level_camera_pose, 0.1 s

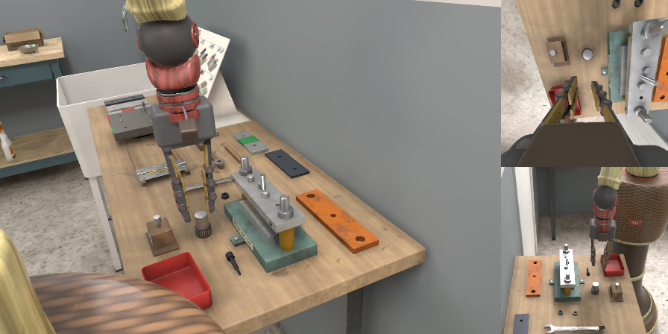R -123 373 606, 0 100 0, 95 0 31, 30. Camera 483, -4 46 89, 100 8 0
R469593402500600500595500531030

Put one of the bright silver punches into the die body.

R456593408500600500597500524030
